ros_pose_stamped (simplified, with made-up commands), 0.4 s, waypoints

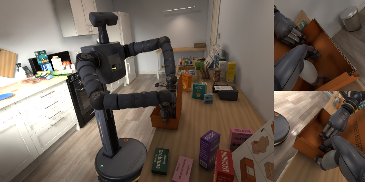R 563 -166 908, 1 -3 -100, -21 98 -3, 4, tips 17 38 122, 21 57 123, 5 57 123, -12 57 121, -27 59 109. L 530 -23 877, 10 1 -100, -15 99 -1, 68, tips 14 -5 124, 21 -88 125, 4 -89 125, -12 -90 122, -28 -92 108. Base. Camera 842 -834 1401, -52 77 -38, 85 52 -10
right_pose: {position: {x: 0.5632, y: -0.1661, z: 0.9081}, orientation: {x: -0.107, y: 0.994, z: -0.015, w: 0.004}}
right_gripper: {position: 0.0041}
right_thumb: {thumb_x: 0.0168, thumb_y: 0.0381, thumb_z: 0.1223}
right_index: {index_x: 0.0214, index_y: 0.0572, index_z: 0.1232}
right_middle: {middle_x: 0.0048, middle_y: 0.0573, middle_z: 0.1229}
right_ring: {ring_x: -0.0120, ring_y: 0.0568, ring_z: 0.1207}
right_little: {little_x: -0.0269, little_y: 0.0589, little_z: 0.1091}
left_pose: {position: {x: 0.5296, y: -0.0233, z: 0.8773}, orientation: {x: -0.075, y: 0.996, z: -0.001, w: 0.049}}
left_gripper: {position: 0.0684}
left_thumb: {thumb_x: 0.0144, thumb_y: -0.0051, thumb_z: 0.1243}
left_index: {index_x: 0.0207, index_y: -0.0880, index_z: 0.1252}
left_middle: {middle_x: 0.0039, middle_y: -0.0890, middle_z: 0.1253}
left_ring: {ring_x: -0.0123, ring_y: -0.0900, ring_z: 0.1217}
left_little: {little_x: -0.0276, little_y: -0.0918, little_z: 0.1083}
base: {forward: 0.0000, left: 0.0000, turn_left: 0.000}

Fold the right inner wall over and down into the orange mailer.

right_pose: {position: {x: 0.5655, y: -0.1640, z: 0.9000}, orientation: {x: -0.102, y: 0.994, z: -0.041, w: 0.004}}
right_gripper: {position: 0.0000}
right_thumb: {thumb_x: 0.0177, thumb_y: 0.0580, thumb_z: 0.1147}
right_index: {index_x: 0.0208, index_y: 0.0483, index_z: 0.1201}
right_middle: {middle_x: 0.0045, middle_y: 0.0533, middle_z: 0.1211}
right_ring: {ring_x: -0.0117, ring_y: 0.0544, ring_z: 0.1192}
right_little: {little_x: -0.0269, little_y: 0.0587, little_z: 0.1090}
left_pose: {position: {x: 0.5299, y: -0.0215, z: 0.8672}, orientation: {x: -0.073, y: 0.996, z: -0.003, w: 0.046}}
left_gripper: {position: 0.0685}
left_thumb: {thumb_x: 0.0156, thumb_y: -0.0053, thumb_z: 0.1246}
left_index: {index_x: 0.0211, index_y: -0.0890, index_z: 0.1261}
left_middle: {middle_x: 0.0039, middle_y: -0.0887, middle_z: 0.1254}
left_ring: {ring_x: -0.0123, ring_y: -0.0902, ring_z: 0.1217}
left_little: {little_x: -0.0275, little_y: -0.0914, little_z: 0.1080}
base: {forward: -0.0001, left: 0.0000, turn_left: 0.000}
